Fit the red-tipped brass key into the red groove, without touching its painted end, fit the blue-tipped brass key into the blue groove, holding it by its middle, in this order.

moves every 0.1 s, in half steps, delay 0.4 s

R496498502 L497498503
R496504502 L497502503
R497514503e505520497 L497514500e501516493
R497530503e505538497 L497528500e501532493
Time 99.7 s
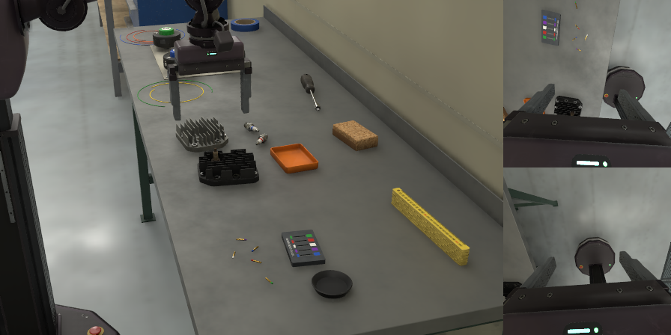C527 R389596463500600500403500474110e322515517 L481611514500600500403500474110e457525586

R497542500e505546497 L496540502e502542494
R497550500e507546495 L497550503e505546494
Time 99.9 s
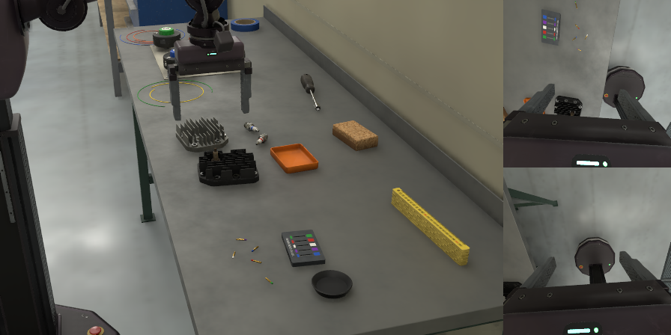C527 R389597463500600500403500474110e322515517 L481611514500600500403500474110e457525586

R497546503e505546497 L497546503e504544495
R497540503e505546497 L496540502e502542494
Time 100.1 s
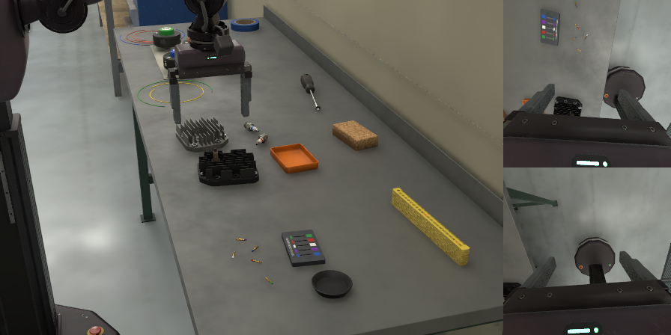C527 R389599463500600500403500474110e322516517 L481614514500600500403500474110e457526585

R496536502e504544498 L496536502e501540493
R496538502e505544497 L496538502e501540493
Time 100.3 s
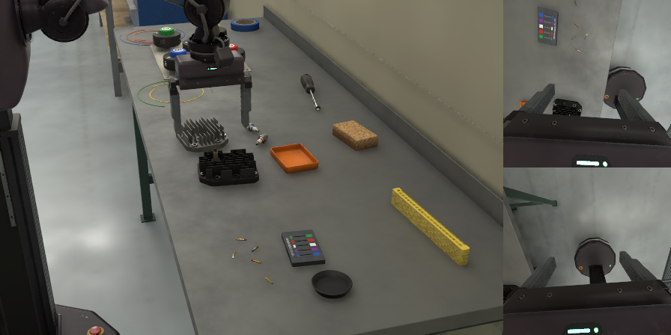C527 R389606463500600500403500474110e323523516 L481621514500600500403500474110e458533585

R497538500e505544497 L499538502e501540493
R499536502e506544499 L499534502e499540494
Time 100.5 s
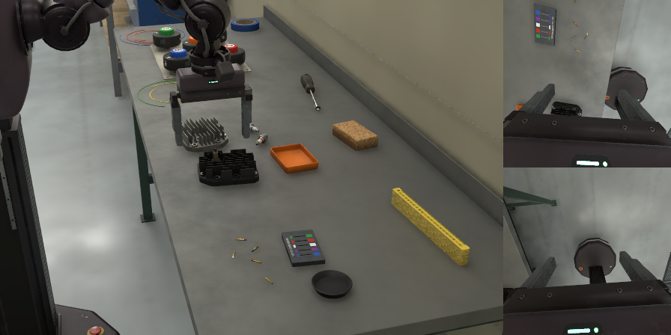C527 R389611463500600500403500474110e323527516 L481625514500600500403500474110e458538586

R497536503e506544499 L497534503e499540494
R496530502e503542500 L496530502e497538495
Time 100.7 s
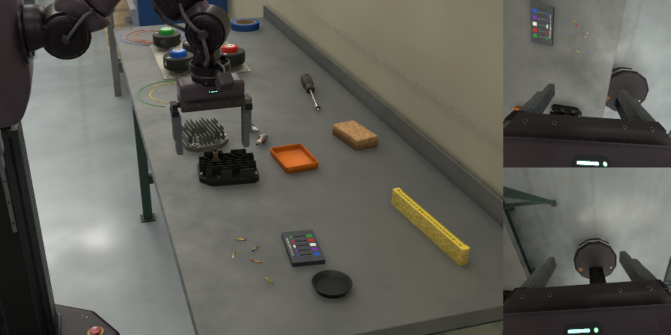C527 R389615463500600500403500474110e323532516 L480630514500600500403500474110e458542585

R496516502e503532500 L496518502e497526495
hold
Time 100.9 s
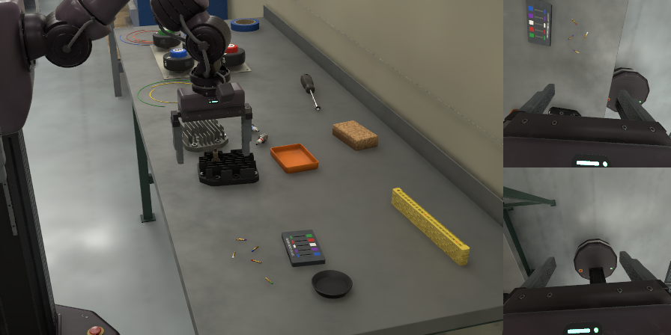C527 R389619463500600500403500474110e323536516 L481634514500600500403500474110e458547585

hold
L499498502
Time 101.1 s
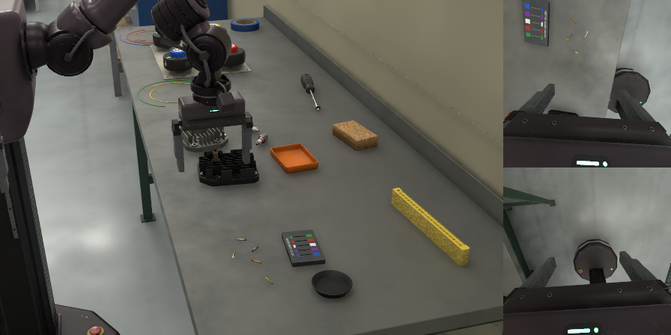C527 R389623463500600500403500474110e323539517 L481637514500600500403500474110e458549585

hold
hold
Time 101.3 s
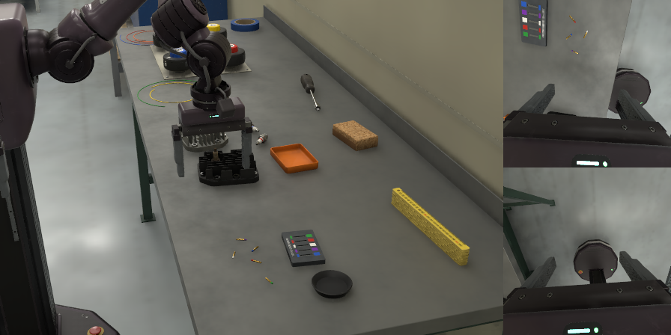C527 R389624463500600500403500474110e322542517 L480639514500600500403500474110e457552586

L512506482494486498460
L528516459490468497460
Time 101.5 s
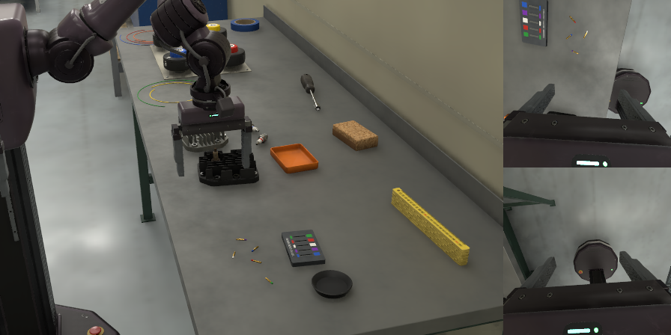C527 R389623463500600500403500474110e322542517 L480638514500600500403500474110e457552586

L545534439487454494460
L556548425483444489500
